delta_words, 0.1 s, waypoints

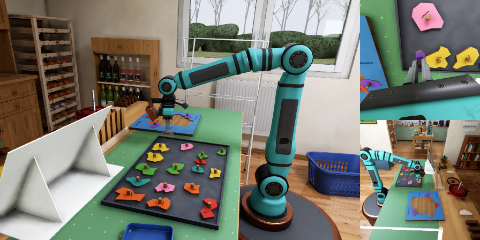R -45 444 1096, 0 100 -1, 2 -1 -100, 10. Camera 527, 1 33 94, 100 -4 0

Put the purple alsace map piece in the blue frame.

R left 8 down 1 away 114 cw 2 close 10
